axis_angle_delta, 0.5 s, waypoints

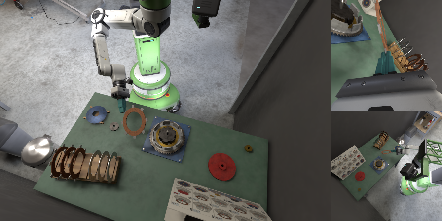R 614 -253 154, 94 -6 -35, 26 -56 79, 2. Base. Camera 1136 -158 970, -49 13 -86, 24 97 1

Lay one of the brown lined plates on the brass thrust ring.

position: 6.7 8.4 -2.6; rotation: -0.66 -0.35 0.66 31.7; gripper: 0.0
base: 0.0 0.0 0.0
